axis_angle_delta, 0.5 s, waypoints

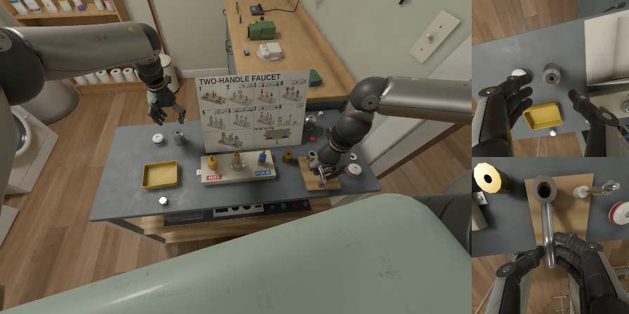R 324 -394 93, -6 -4 -100, -20 -98 5, 13, tips 0 -16 145, 23 14 147, 0 14 146, -23 14 146. L 671 82 142, 1 0 -100, -44 -90 0, 58, tips 0 39 145, 23 -37 146, 0 -37 147, -23 -37 146. Base. Head -16 58. Camera 121 -22 671, 51 -14 -85, -27 -96 0

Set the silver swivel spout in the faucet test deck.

right position: 0.3 1.0 4.3; rotation: -0.80 -0.45 -0.39 0.1; gripper: 0.0; thumb: 0.0 2.5 -1.3; index: 0.0 -1.5 -0.6; middle: 0.0 -1.3 -0.5; ring: 0.0 -1.4 -0.6
left position: 0.1 0.0 -0.1; gripper: 5.8; thumb: 0.0 0.0 0.0; index: 0.0 0.0 0.0; middle: 0.0 0.0 0.0; ring: 0.0 0.0 0.0
base: 0.0 0.0 0.0
head: 0.1 -0.1
